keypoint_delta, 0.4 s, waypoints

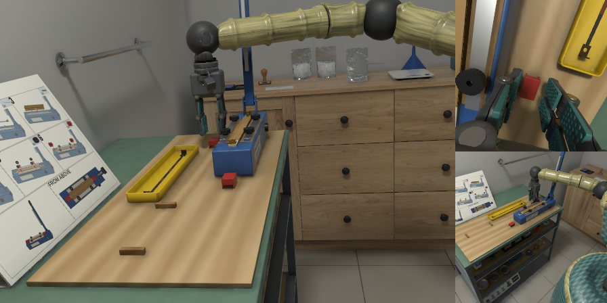R -68 286 1246, 0 100 0, -99 0 17, 36. Base. Camera 353, -3 28 96, 100 10 0

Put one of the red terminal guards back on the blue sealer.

R499528500501500500501500501
